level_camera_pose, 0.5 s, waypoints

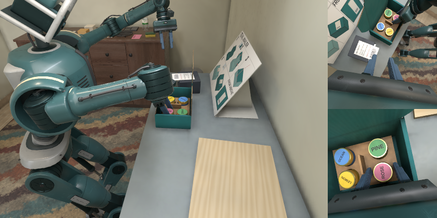R 2 590 803, 42 91 -5, -11 0 -99, 58. L 2 394 1080, 9 90 -44, -98 1 -19, 32. Base. Camera 632, -2 58 81, 100 4 0
R501648451542591495489500401058 L501598520509590456402501481032 B500500500

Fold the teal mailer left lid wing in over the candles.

R500639450542591496489500401058 L502599514509590456402501481032
